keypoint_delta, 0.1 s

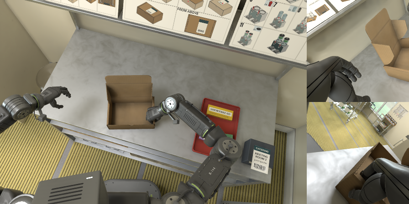R 23 1064 345, 0 100 -1, -98 0 -18, 3, tips 13 28 105, 19 45 106, 3 43 105, -11 41 102, -23 40 91. L -360 878 373, 23 97 7, -47 17 -86, 39, tips 13 -13 104, 18 -65 105, 3 -66 106, -11 -66 103, -23 -68 92. Base. Camera 1829, 2 92 39, 100 -2 0

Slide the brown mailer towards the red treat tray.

R529501521497499501506499501t500532484i497480490m501493497r501494497l500499500 L500500500497501496502499504t500500500i500500500m500500500r500500500l499500500
